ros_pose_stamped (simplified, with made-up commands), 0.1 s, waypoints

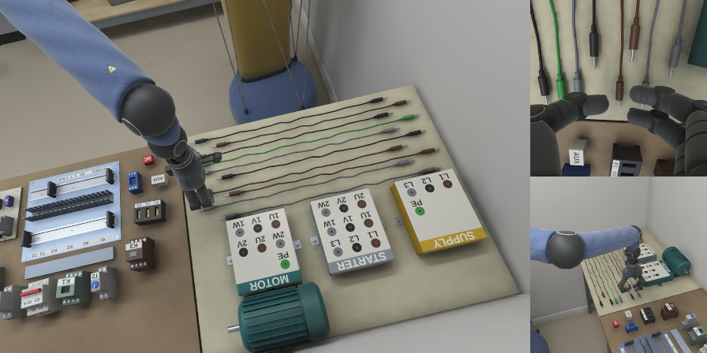R 831 -425 57, 0 0 -100, 99 -11 0, 22, tips 0 -23 159, 15 22 160, -15 22 160. Camera 1202 -291 846, -40 4 -92, 31 95 -9
pose: {position: {x: 0.8309, y: -0.4251, z: 0.0573}, orientation: {x: 0.744, y: 0.668, z: 0.001, w: 0.001}}
gripper: {position: 0.0221}
thumb: {thumb_x: 0.0000, thumb_y: -0.0230, thumb_z: 0.1586}
index: {index_x: 0.0152, index_y: 0.0216, index_z: 0.1599}
middle: {middle_x: -0.0152, middle_y: 0.0216, middle_z: 0.1599}

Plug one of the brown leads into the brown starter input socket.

pose: {position: {x: 0.8307, y: -0.4241, z: 0.0553}, orientation: {x: 0.742, y: 0.670, z: 0.006, w: 0.006}}
gripper: {position: 0.0210}
thumb: {thumb_x: 0.0000, thumb_y: -0.0211, thumb_z: 0.1586}
index: {index_x: 0.0152, index_y: 0.0197, index_z: 0.1600}
middle: {middle_x: -0.0152, middle_y: 0.0197, middle_z: 0.1600}
